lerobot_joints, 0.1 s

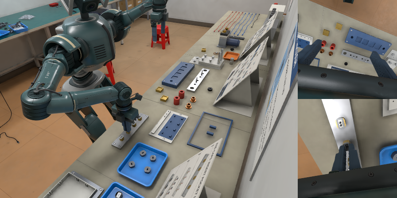R joints 88 66 -104 125 -100 77 -23, 356 -262 41, 0 1 -100, 99 -13 0, 8. L joints 119 47 -84 115 121 -105 74, 344 172 322, 0 0 -100, 0 100 0, 110. Torso joints 353. Base. Camera 740 -846 725, -33 73 -60, 92 40 -3
{"right_j1.pos": 87.7, "right_j2.pos": 66.4, "right_j3.pos": -103.8, "right_j4.pos": 124.8, "right_j5.pos": -99.7, "right_j6.pos": 77.2, "right_j7.pos": -23.1, "right_grip.pos": 7, "left_j1.pos": 119.3, "left_j2.pos": 47.0, "left_j3.pos": -83.9, "left_j4.pos": 115.0, "left_j5.pos": 120.7, "left_j6.pos": -105.3, "left_j7.pos": 73.5, "left_grip.pos": 100, "t1.pos": 353.0, "forward.pos": 0.0, "left.pos": 0.0, "turn_left.pos": 0.0}

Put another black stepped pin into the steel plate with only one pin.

{"right_j1.pos": 87.1, "right_j2.pos": 66.0, "right_j3.pos": -103.3, "right_j4.pos": 124.6, "right_j5.pos": -100.0, "right_j6.pos": 77.2, "right_j7.pos": -22.9, "right_grip.pos": 8, "left_j1.pos": 118.4, "left_j2.pos": 47.5, "left_j3.pos": -84.4, "left_j4.pos": 116.3, "left_j5.pos": 119.8, "left_j6.pos": -104.3, "left_j7.pos": 73.7, "left_grip.pos": 100, "t1.pos": 362.3, "forward.pos": 0.0, "left.pos": 0.0, "turn_left.pos": 0.0}
